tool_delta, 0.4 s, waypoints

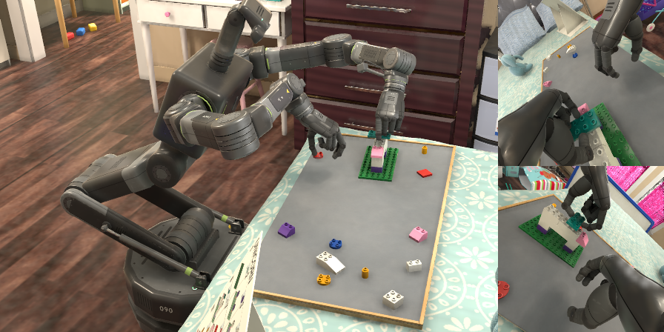R 170 906 1669, 0 100 1, 97 0 -25, 44, tips 15 17 125, 23 76 125, 6 76 125, -10 40 66, -21 39 59. L 332 889 1711, -9 100 3, 30 0 95, 16, tips 17 -25 107, 17 -67 108, 6 -45 63, -10 -43 56, -22 -42 51. Base. Camera 1000, -3 49 87, 100 5 0

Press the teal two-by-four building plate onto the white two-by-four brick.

R500500500500500500500t500500500i500500500m500500500r500500500l500500500 L498501508501500500485t500495498i501507497r500500500l500500500 B500500500
